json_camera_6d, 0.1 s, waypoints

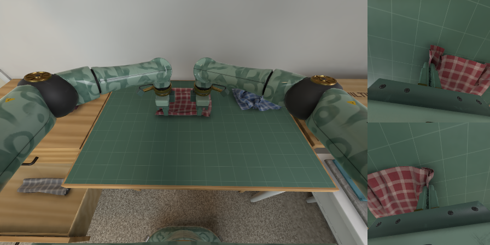R 70 -48 625, -1 61 79, -1 79 -61, 3. L -80 -48 624, 0 61 80, 1 -80 61, 3. Base. Head 0 52. Camera 1281, 0 -62 -78
{"right": {"position": [0.070, -0.048, 0.625], "rotation": [1.000, 0.014, 0.006, -0.008, 0.790, -0.613], "gripper": 0.003}, "left": {"position": [-0.080, -0.048, 0.624], "rotation": [-1.000, -0.012, 0.006, 0.013, -0.795, 0.606], "gripper": 0.003}, "base": [0.000, 0.000, 0.000], "head": [0.002, 0.901]}

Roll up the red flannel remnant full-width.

{"right": {"position": [0.072, -0.056, 0.600], "rotation": [1.000, 0.009, -0.002, -0.008, 0.790, -0.613], "gripper": 0.000}, "left": {"position": [-0.081, -0.053, 0.599], "rotation": [-1.000, -0.012, 0.007, 0.014, -0.790, 0.612], "gripper": 0.000}, "base": [0.000, 0.000, 0.000], "head": [0.002, 0.902]}
